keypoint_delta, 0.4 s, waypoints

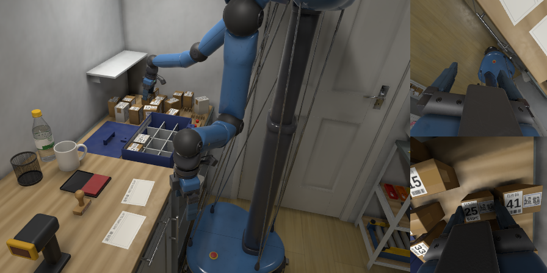R -304 741 1608, -20 98 6, 27 0 96, 70. L -19 639 625, 0 100 0, -38 0 93, 94. Base. Camera 1639, 3 53 85, 100 -6 0

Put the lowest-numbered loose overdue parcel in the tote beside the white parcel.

R500494500501501505499501496 L500500500 B500500500
